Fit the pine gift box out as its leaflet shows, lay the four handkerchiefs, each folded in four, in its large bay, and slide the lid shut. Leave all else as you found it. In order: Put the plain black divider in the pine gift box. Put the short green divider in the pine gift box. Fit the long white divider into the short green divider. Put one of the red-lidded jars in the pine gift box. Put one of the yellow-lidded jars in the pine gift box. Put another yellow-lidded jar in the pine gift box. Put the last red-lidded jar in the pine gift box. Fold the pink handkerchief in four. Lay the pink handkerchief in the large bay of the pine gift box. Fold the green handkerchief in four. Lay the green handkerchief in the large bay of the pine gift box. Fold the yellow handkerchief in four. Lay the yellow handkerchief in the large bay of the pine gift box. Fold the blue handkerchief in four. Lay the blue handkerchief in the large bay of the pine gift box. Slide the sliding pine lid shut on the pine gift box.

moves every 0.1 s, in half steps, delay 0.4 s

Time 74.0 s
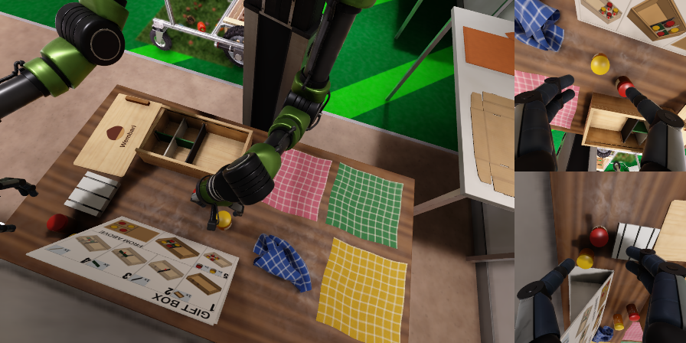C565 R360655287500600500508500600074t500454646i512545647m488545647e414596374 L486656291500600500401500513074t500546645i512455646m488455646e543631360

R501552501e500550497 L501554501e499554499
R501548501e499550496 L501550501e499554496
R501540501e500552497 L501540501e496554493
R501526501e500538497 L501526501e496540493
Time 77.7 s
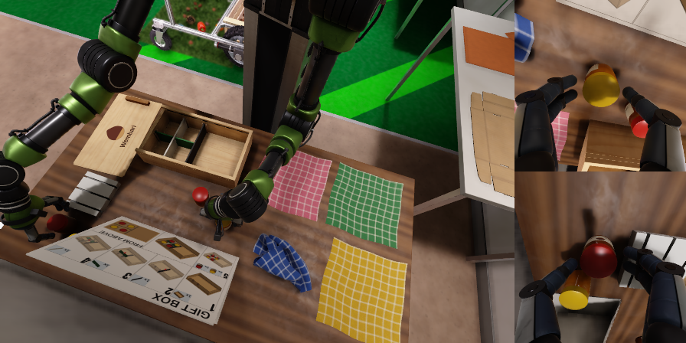C565 R360688287499600500508500600065t500459646i512540647m488540646e413615373 L487688291500600500401500513065t500541645i512459647m488459647e544653362

Rt500500499i500495500m500495500 Lt500499500i500505500m500505500
Rt500499500i500495500m500495500 Lt500501500i500505500m500505500
Ri500495500m500495500 Li500505500m500505500
Ri500495500m500495500 Lt500499500i500501500m500501500
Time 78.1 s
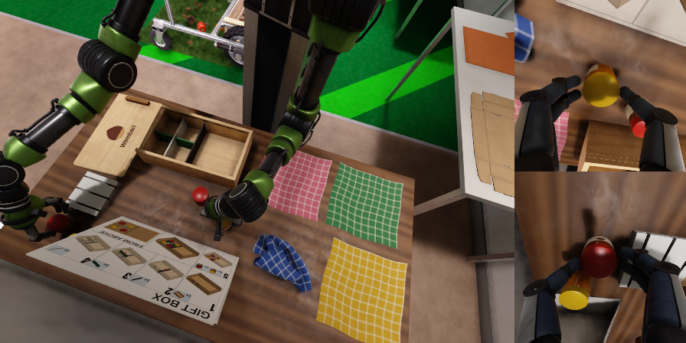C565 R360688287499600500508500600053t500464646i512534647m488534646e413615373 L487688291500600500401500513052t500535645i512466647m488466647e544653362

Rt500504499i500498499m500498499 Lt500493499i500504499m500504499
Rt500510498i500494498m500495499 Lt500487497i500507498m500507498
Rt500516496i500490497m500491497 Lt500483496i500511497m500511497
R501496501t500516496i500489497m500489497
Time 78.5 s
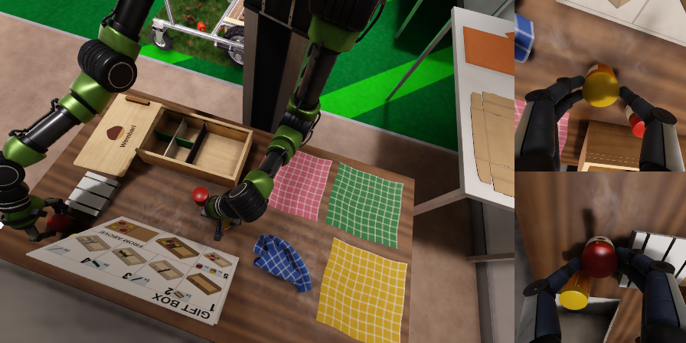C565 R360688287499600500508500600047t500464646i512529647m488529647e413615373 L487688291500600500401500513047t500535645i512471647m488471647e544653362

Rt500516497i500488497m500488497 Li500512497m500512497
Rt500515497
hold
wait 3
R501494501
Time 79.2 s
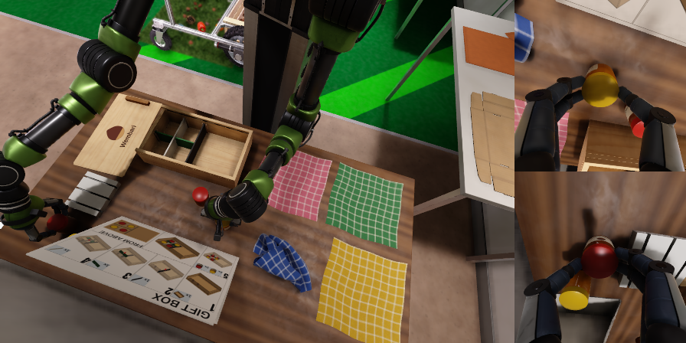C565 R360688287499600500508500600043t500467645i512528646m488528646e413615373 L487688291500600500401500513043t500532645i512471646m488471646e544653362

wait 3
R503490503
R501484504
R503472506
R503462506
R504448507
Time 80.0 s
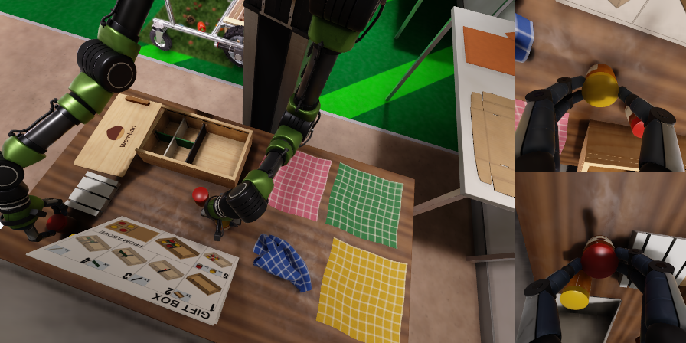C565 R360688287499600500508500600043t500467645i512528646m488528646e413615372 L487688291500600500401500513043t500532645i512471646m488471646e544653362

R507440510
R517434517
R528434529
R546440545
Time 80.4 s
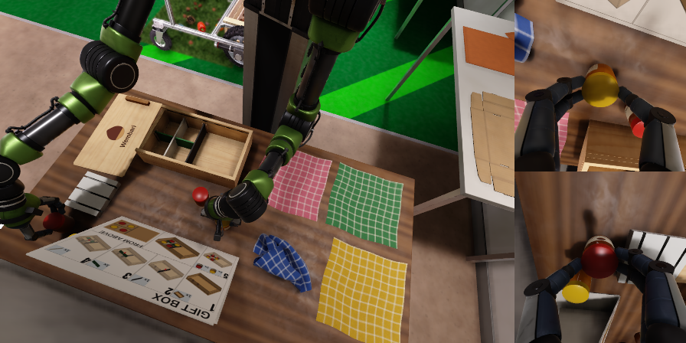C565 R360683287499600500508500600043t500467645i512528646m488528646e413617373 L487688291500600500401500513043t500532645i512471646m488471646e544653362

R557446557
R569454564
R575460567
R583466570501494499500
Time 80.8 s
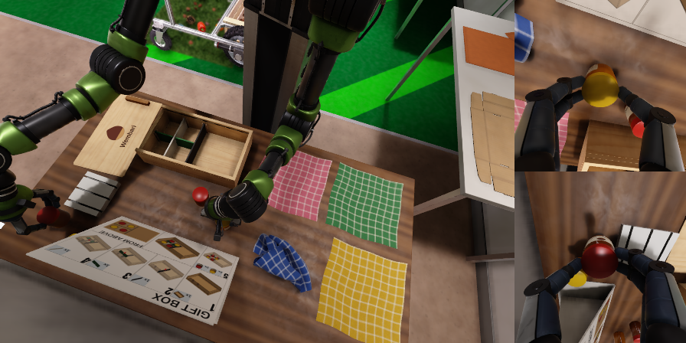C565 R363673290499600500508500600043t500467645i512528646m488528646e416621376 L487688291500600500401500513043t500532645i512471646m488471646e544653362

R590474572501488499500
R599480572501482499500
R602486572500478497500
R603490570500478497500
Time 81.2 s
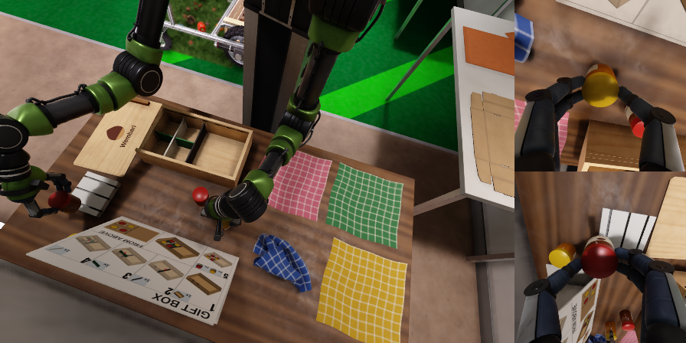C565 R373666300499600500508501600043t500467645i512528646m488528646e423632384 L487688291500600500401500513043t500532645i512471646m488471646e544653362

R603492570501478499500
R604494569501478499500
R604494569501478499500
R604494569501478499500
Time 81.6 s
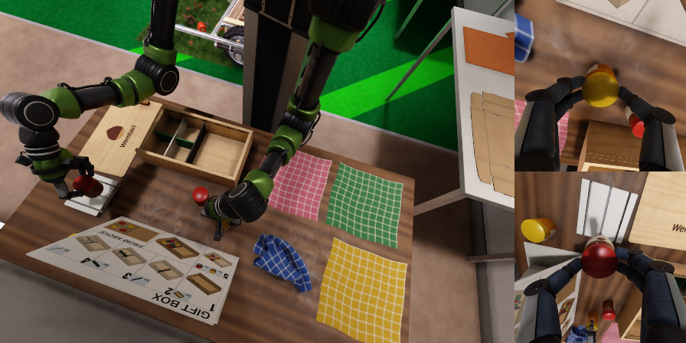C565 R389663311499600499498501600043t500467645i512528646m488528646e432641394 L487688291500600500401500513043t500532645i512471646m488471646e544653362

R603492570501478499500
R603492570501478499500
R603494570501478499500
R597496567500478497500
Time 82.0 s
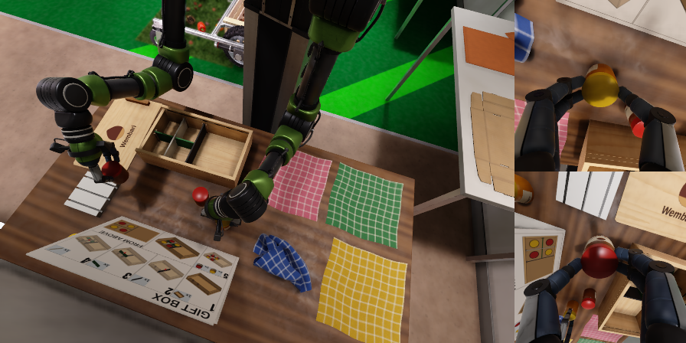C565 R406662322499600499486501599043t500467645i512528646m488528646e441647404 L487688291500600500401500513043t500532645i512471646m488471646e544653362

R592496567500480497500
R580498564501482499500
R573498563501484499500
R568500562501486499500
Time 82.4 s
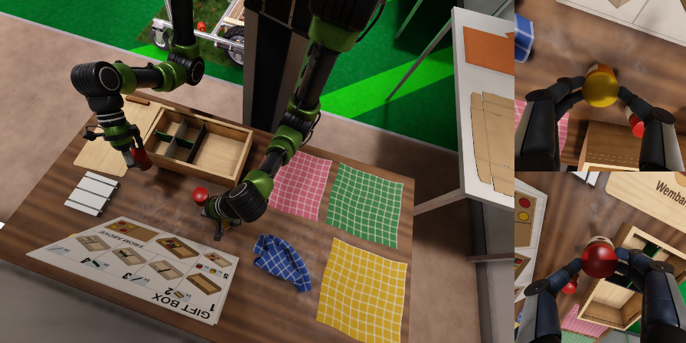C565 R423661334499600499474500597043t500467645i512528646m488528646e449651415 L487688291500600500401500513043t500532645i512471646m488471646e544653362

R562504560501486499500
R548518548
R532532533500492500500
R518544519
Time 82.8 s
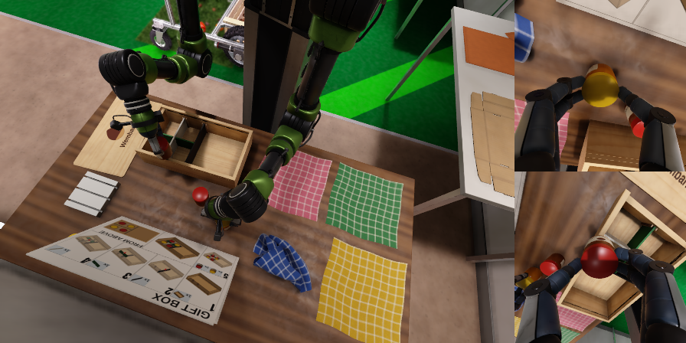C565 R436660344500600500464500593043t500467645i512528646m488528646e455653426 L487688291500600500401500513043t500532645i512471646m488471646e544653362

R508548509
R504550504
R501550501
R501546501
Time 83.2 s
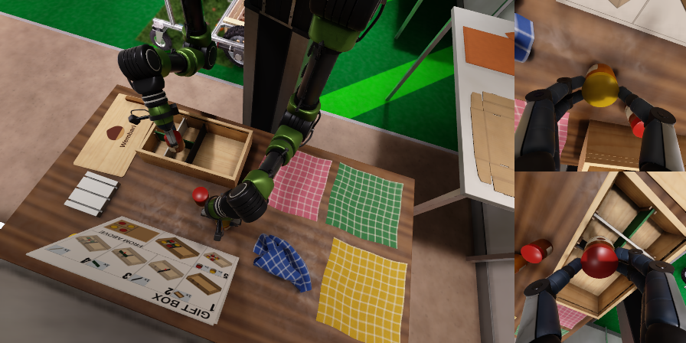C565 R444664351500600500459500591043t500467645i512528646m488528646e459653437 L487688291500600500401500513043t500532645i512471646m488471646e544653362

R501540501
R501528501
R500518503
R501510501
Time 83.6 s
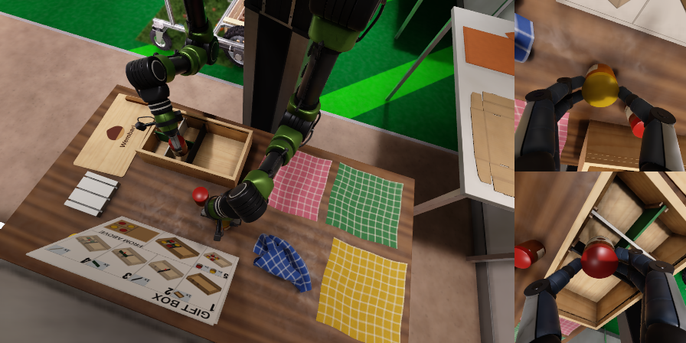C565 R445673352500600500458500591043t500467645i512528646m488528646e461653442 L487688291500600500401500513043t500532645i512471646m488471646e544653362

hold
R501500501
hold
hold
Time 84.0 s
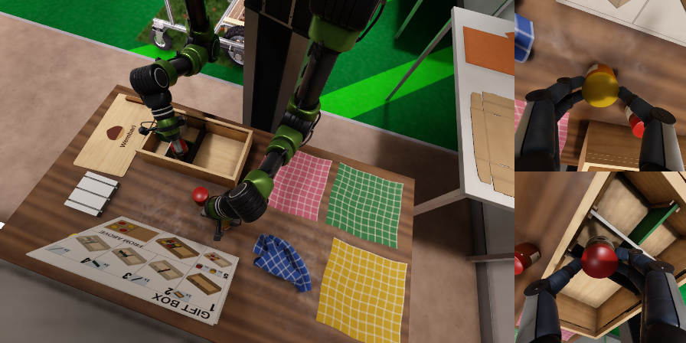C565 R445678352500600500458500591043t500467645i512528646m488528646e462652445 L487688291500600500401500513043t500532645i512471646m488471646e544653362

hold
hold
R499500501
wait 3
R501498501
R501500501
R501502501
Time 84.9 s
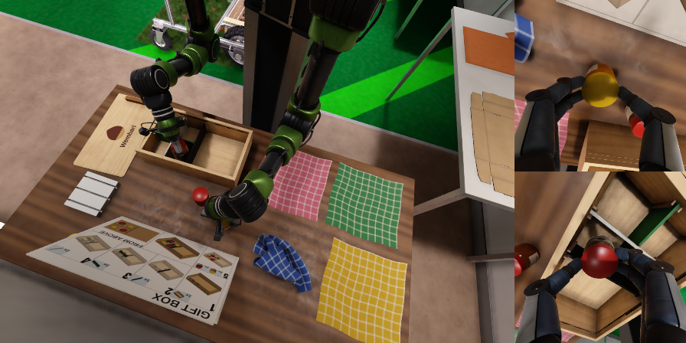C565 R445678352500600500459500591043t500467645i512528646m488528646e462652445 L487688291500600500401500513043t500532645i512471646m488471646e544653362

R500506500
R500508500
R499508499
R500508500
R500508500
R501508501
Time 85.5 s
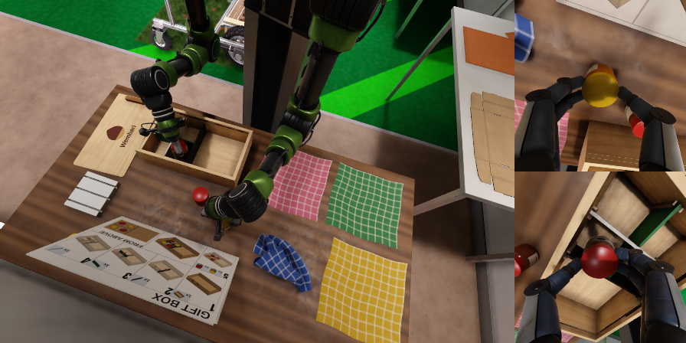C565 R444679352500600500459500591043t500467645i512528646m488528646e462652445 L487688291500600500401500513043t500532645i512471646m488471646e544653362

R501508501
R501508501
R501508501
R501508501
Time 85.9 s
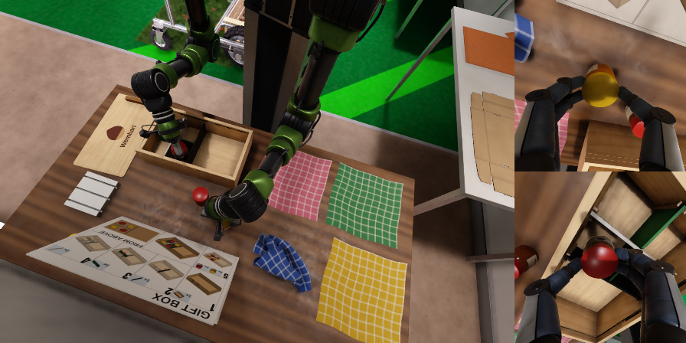C565 R444681351500600500459500591043t500467645i512528646m488528646e462652445 L487688291500600500401500513043t500532645i512471646m488471646e544653362

R501508501
R501508501
R500508503
R500508503
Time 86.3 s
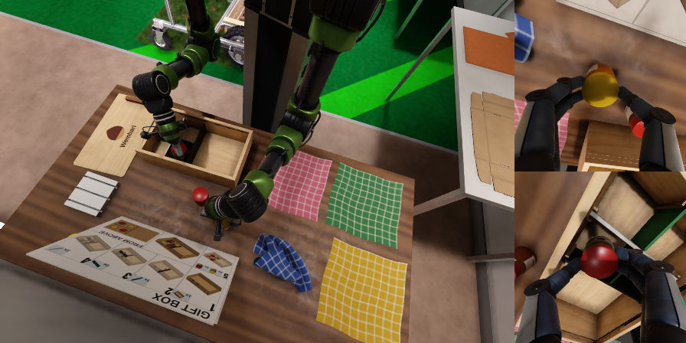C565 R444682351500600500459500591043t500467645i512528646m488528646e462652446 L487688291500600500401500513043t500532645i512471646m488471646e544653362

R500506503
R501506501
R501506501
R501508501
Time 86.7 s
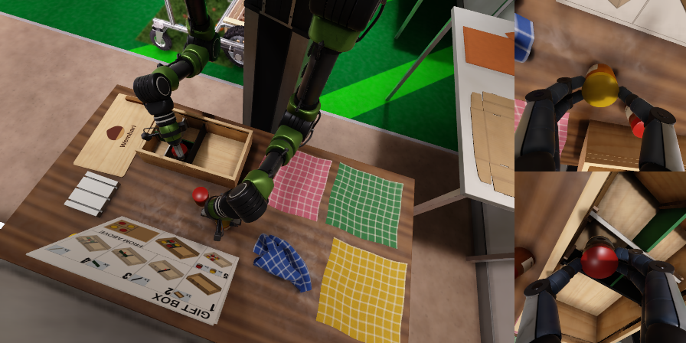C565 R444684351500600500458500591043t500467645i512528646m488528646e462652446 L487688291500600500401500513043t500532645i512471646m488471646e544653362

R501506501
R501504501
R500504503
R500498503
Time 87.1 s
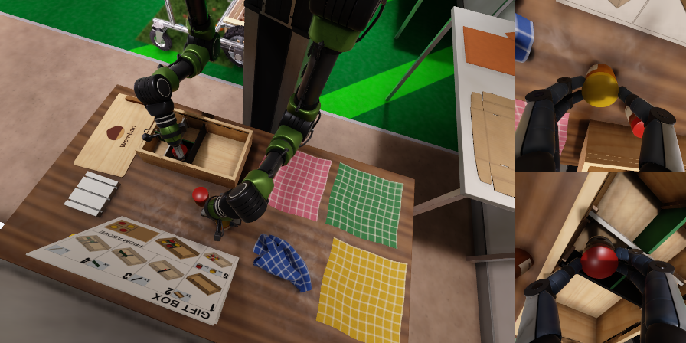C565 R444686351500600500459500591043t500467645i512528646m488528646e462652447 L487688291500600500401500513043t500532645i512471646m488471646e544653362

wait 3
R501498501
hold
R501500501t500507499i500494499m500494499
Rt500499500i500499500m500499500
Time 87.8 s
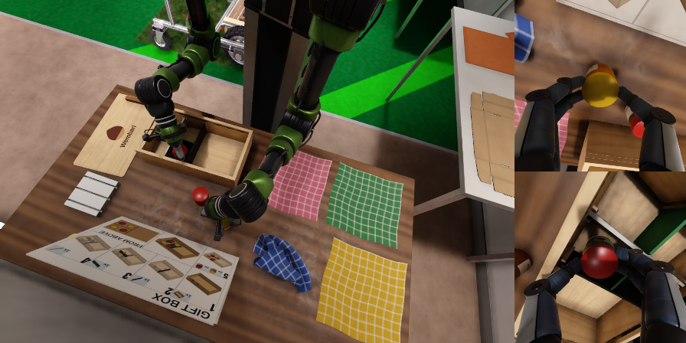C565 R444686351500600500459500591043t500467645i512528646m488528646e462652447 L487688291500600500401500513043t500532645i512471646m488471646e544653362

Rt500499500i500502500m500502500
Rt500498500i500503500m500503500
hold
Rt500499500
Rt500499500
hold
Ri500501500m500501500
Rt500501500i500503500m500503500
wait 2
R500496503
R500492503
R500484503
R500476500t500496500i500505500m500505500
R500466500t500492500i500507500m500507500
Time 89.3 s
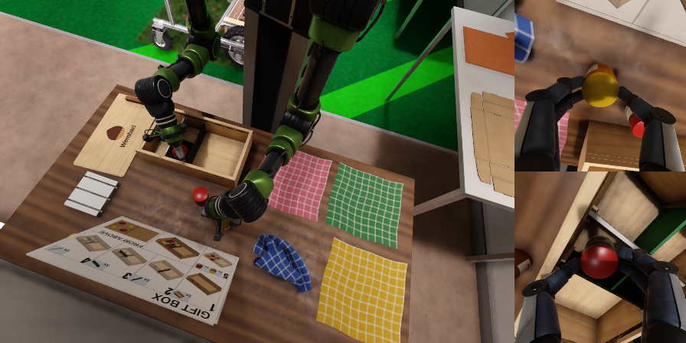C565 R444686351500600500459500591052t500465645i512533646m488533646e462652447 L487688291500600500401500513043t500532645i512471646m488471646e544653362

R499458499
R494446497t500496500i500504500
R488436490
R464444471501506499500
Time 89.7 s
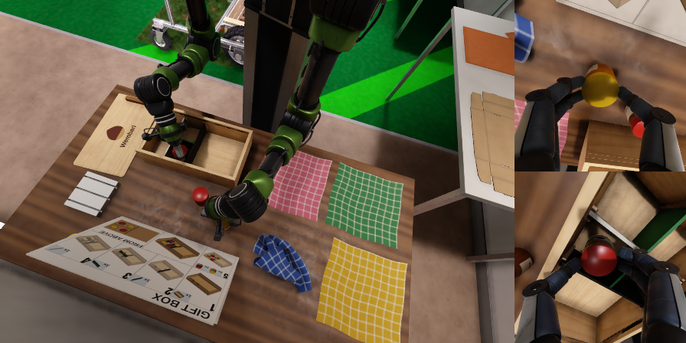C565 R444684351500600500458500591053t500464645i512534646m488534646e462652446 L487688291500600500401500513043t500532645i512471646m488471646e544653362

R440458452501512499500
R418478434501518499500
R410488426500520500500
R404494423500522500500
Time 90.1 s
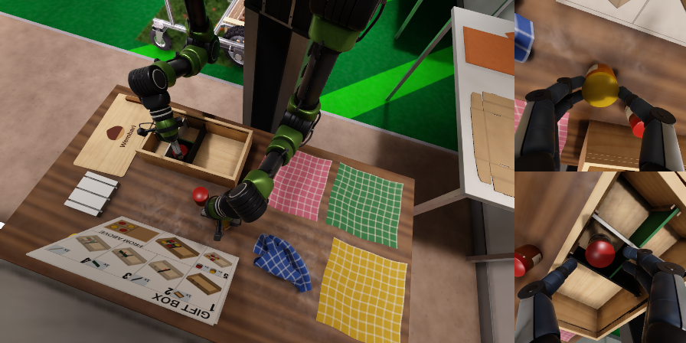C565 R443676350500600500458500591066t500458645i512540646m488540646e461653443 L487688291500600500401500513043t500532645i512471646m488471646e544653362

R403496421499522501500
R403498421499522501500
R403498421500522503500
R403498421500522503500
